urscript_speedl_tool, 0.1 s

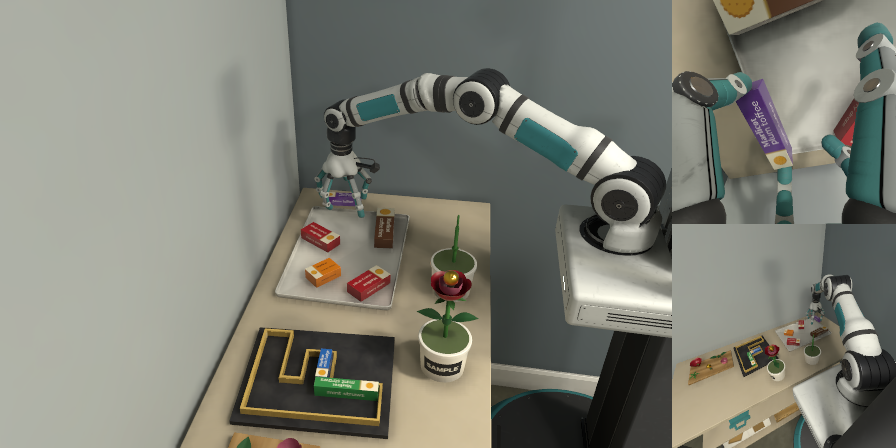R -8 922 1460, -1 100 0, -98 -1 -20, 98, tips 0 -61 147, 98 -32 141, 30 42 147, -34 48 147, -100 -32 140. Base. Camera 1001, -2 57 82, 100 3 0

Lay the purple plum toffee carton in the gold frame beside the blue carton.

speedl(in_tool([0.034, 0.036, -0.090, -0.30, -0.26, 0.23]), a=5)
rq_move(120)
set_thumb([0.000, 0.000, 0.000])
set_index([0.000, 0.000, 0.000])
set_middle([0.000, 0.000, 0.000])
set_ring([0.000, 0.000, 0.000])
set_little([0.000, 0.000, 0.000])
set_base([0.000, 0.000, 0.00])
